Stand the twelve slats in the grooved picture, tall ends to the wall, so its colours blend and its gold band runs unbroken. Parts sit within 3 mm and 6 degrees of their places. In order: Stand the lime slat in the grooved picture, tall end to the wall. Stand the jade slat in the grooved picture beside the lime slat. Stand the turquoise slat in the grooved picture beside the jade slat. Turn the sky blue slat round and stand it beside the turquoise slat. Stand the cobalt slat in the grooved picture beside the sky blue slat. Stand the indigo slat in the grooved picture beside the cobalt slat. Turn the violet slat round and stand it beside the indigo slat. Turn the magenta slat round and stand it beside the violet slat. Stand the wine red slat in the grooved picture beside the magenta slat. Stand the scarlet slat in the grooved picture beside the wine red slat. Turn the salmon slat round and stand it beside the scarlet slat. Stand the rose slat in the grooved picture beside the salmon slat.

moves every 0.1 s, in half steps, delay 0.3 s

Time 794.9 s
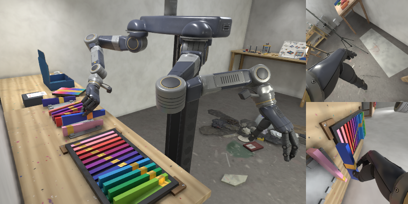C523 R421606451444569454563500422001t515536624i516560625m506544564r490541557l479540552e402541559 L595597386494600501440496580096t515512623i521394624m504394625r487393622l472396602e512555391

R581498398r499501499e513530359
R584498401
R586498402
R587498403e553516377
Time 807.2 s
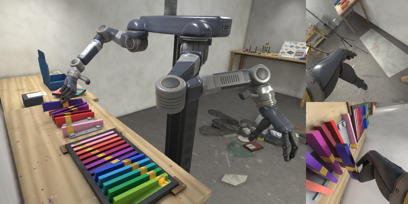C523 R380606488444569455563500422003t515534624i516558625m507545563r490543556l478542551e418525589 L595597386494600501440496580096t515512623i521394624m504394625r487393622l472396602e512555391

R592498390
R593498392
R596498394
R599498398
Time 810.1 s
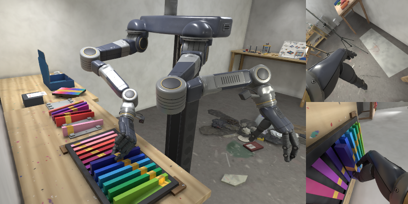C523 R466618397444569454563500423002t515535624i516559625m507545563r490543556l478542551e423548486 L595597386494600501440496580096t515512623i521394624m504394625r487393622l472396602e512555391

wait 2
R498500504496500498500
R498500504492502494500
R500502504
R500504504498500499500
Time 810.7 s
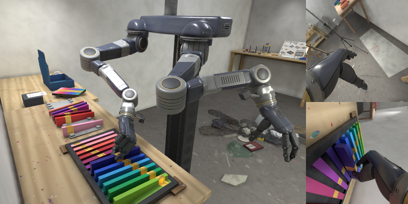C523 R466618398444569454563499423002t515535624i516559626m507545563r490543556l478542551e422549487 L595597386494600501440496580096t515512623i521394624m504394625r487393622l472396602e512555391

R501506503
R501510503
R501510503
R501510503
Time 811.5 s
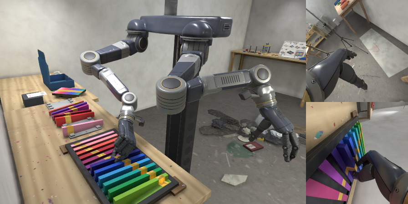C523 R466622398446569452563496422002t515535624i516559626m507545563r490543556l478542551e422553488 L595597386494600501440496580096t515512623i521394624m504394625r487393622l472396602e512555391

R500500504t501508497i501492497
R497500505t500503499i500497499
R497498505t500499500i500501500
Rt500498500i500502500
R498488504t500497500i500503500
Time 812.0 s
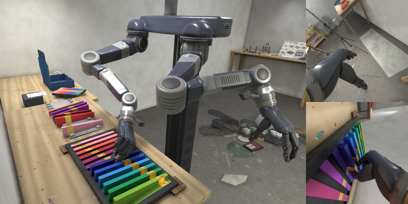C523 R466622398446569452563496422003t515534624i516559625m507545563r490543556l478542551e422553489 L595597386494600501440496580096t515512623i521394624m504394625r487393622l472396602e512555391

R500474504
R500456504e494466495
R496446507500504500500m500499502r500499501l500499501e491458495
R484460519501516498500m500499506r500499502l500500503e494476499
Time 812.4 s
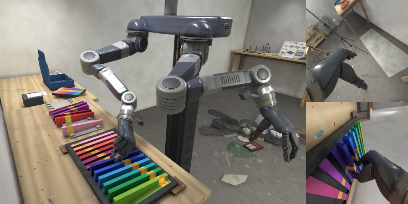C523 R465620398446569452563496422007t515532624i516562626m507545563r490543556l478542551e422553489 L595597386494600501440496580096t515512623i521394624m504394625r487393622l472396602e512555391

R470480532502530496500t500499500i499500500m500498507r500498506l501498505e492498507
R450492551503548495500m499500504r500499504l501499503e492510512
R433498567504564493500m499500502r501497504l501498505e496520512
R424498576504572493500m500500502r500499505e495526515
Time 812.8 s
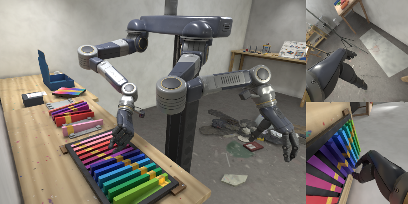C523 R462611402441570460553496415007t515531624i516563626m507543568r490542558l478541554e419546489 L595597386494600501440496580096t515512623i521394624m504394625r487393622l472396602e512555391

R422498579504576493500m500500502e494526517
R420498583503578490500m500500502r500501503l500500502e492526521
R419498585500578491500m500500502e489526526
R419500585499578493500m500500502e486526531
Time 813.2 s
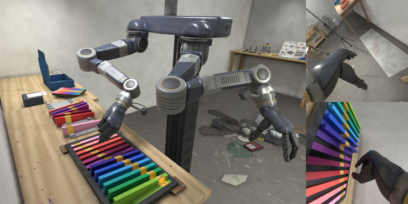C523 R448611417434574490511496401008t515530624i515563626m506543570r490539564l479539558e418550492 L595597386494600501440496580096t515512623i521394624m504394625r487393622l472396602e512555391

R420498587497578492500m500500502e486526536
R421498590496578491500m500500502e482524545
R420500592495576493500e482524549
R422500593494576495500e484526554
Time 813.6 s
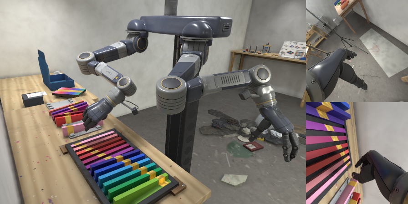C523 R430611436445579526453497412008t515530624i515563626m507543572r490540566l478539560e415555498 L595597386494600501440496580096t515512623i521394624m504394625r487393622l472396602e512555391

R424498596494578495500e477504554
R425498599493578496500e466462550
R425498599492576498500e460440552
R426498602490576497500e467448562
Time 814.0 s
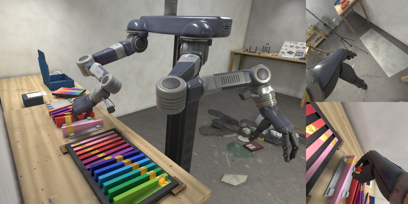C523 R412611460476584549409498459008t515530624i515563626m507543574r490540566l478539560e409560513 L595597386494600501440496580096t515512623i521394624m504394625r487393622l472396602e512555391

R429498605489578499500e474458570
R432498607491578500500e480462575
R434500608492576503500e484454571
R440500602492570503500e489448562
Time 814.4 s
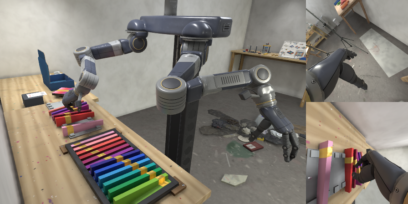C523 R399611479504587548400499509008t515530624i515563626m507543574r490540566l478539560e403552523 L595597386494600501440496580096t515512623i521394624m504394625r487393622l472396602e512555391

R447502592494564504500e493446553
R460514570496548504500e498466535
R475524545496530503500e500486518
R488522523499516502500e499492497
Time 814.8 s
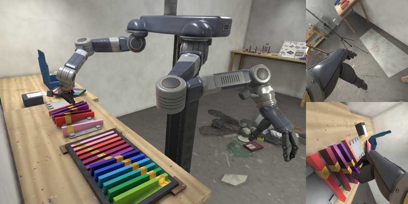C523 R384612503528591532425500566008t515530624i515563626m507543574r490540566l478539560e399539542 L595597386494600501440496580096t515512623i521394624m504394625r487393622l472396602e512555391

R496514507e499494488
R500508500
hold
hold
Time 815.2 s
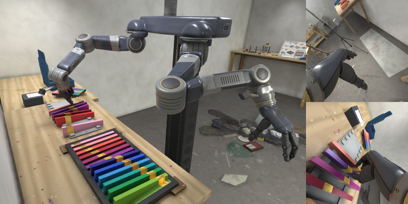C523 R381616509531591526436500577008t515530624i515563626m507543574r490540566l478539560e399536545 L595597386494600501440496580096t515512623i521394624m504394625r487393622l472396602e512555391

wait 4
R502500501
hold
hold
hold
R502506501
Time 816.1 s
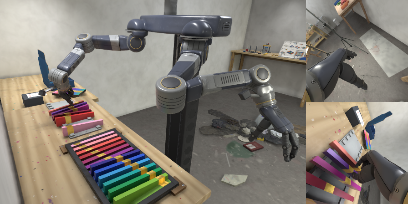C523 R381617509531591526435500576008t515530624i515563626m507543574r490540566l478539560e399536544 L595597386494600501440496580096t515512623i521394624m504394625r487393622l472396602e512555392

R504516502
R504522502
R502524501
R502518501
R502508501
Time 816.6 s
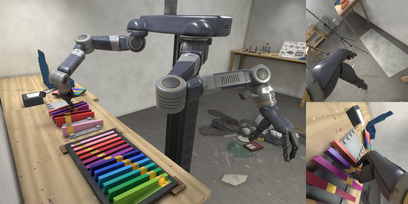C523 R381619509531591526435500576008t515530624i515563626m507543574r490540566l478539560e399537543 L595597386494600501440496580096t515512623i521394624m504394625r487393622l472396602e512555392

R501502503
hold
hold
hold
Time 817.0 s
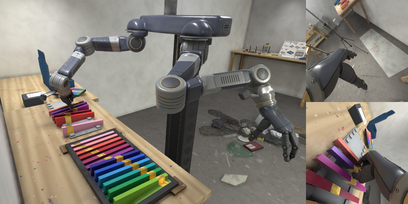C523 R381622509531591526435500576008t515530624i515563626m507543574r490540566l478539560e399540543 L595597386494600501440496580096t515512623i521394624m504394625r487393622l472396602e512555392

Rt500504500i501494500
hold
Ri501494500
Rt500501500i500497499
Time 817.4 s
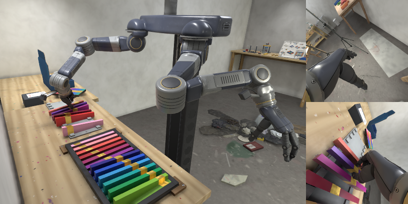C523 R381623509531591526435500576008t515530624i515563626m507543574r490540566l478539560e399540543 L595597386494600501440496580096t515512623i521394624m504394625r487393622l472396602e512555392

Rt501504499i501493498m500500499r500500499l501500499
Rt501509497i502490496m500500497r500500497l501500497
Rt501512496i502489496
Rm500500497r500500497l501500497
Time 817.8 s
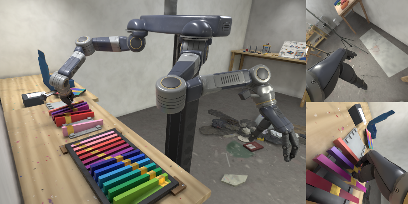C523 R381623509531591526435500576004t515532624i516559626m507543574r490540566l478539560e399540543 L595597386494600501440496580096t515512623i521394624m504394625r487393622l472396602e512555392

R502494501i501489496m500500497r500500497l501500497
R502484501m500500497
R501462503m500500497r500500497l500500498e497474501
R501436503m500500497r500500497l500500498e497454505
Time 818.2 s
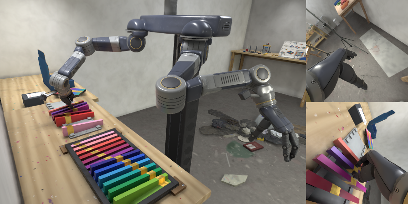C523 R381622509531591526435500576002t515534624i516558625m507543570r490540562l479539556e399540543 L595597386494600501440496580096t515512623i521394624m504394625r487393622l472396602e512555392

R503428499500498500500e499440502 Le497498501
R506440492498494499500m500500497r499501498l500501498e501438489
R516462477498482499500e503446477
R527482455500466500500e503464459
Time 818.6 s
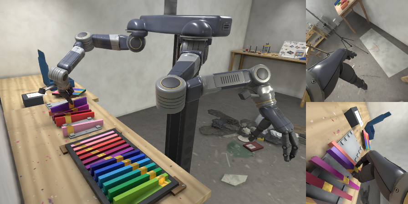C523 R381612509530592526435500576002t515533624i516558625m507543567r491540559l479539553e399534544 L595597386494600501440496580096t515512623i521394624m504394625r487393622l472396602e512555391

R542494431501450498500m500501498r500501499l500501499e502484447
R555498414501434498500e505492433
R561498406500426500500e508492432
R564500405499424502500m500501499r500502499l500501499e512496428
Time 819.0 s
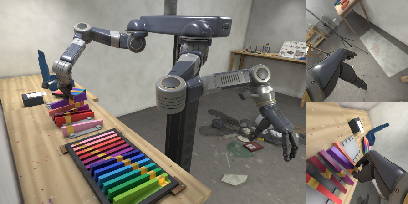C523 R387606499524591533418501557002t515534624i516558625m507544564r490541557l479541552e400522536 L595597386494600501440496580096t515512623i521394624m504394625r487393622l472396602e512555391

R567500404497424501500e516496429
R568500406498424499500e515504440
R567498408500424500500
R568498411498424499500
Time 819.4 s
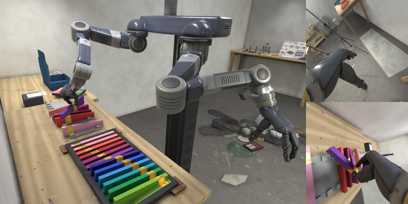C523 R398606481504591540400500510003t515534624i516558625m507545563r490542556l478542551e401521525 L595597386494600501440496580096t515512623i521394624m504394625r487393622l472396602e512555391

R568500414498424499500e517496457
R569500416498424499500e522490457
R571498417498424499500e521490463
R573498418498424499500e517494471
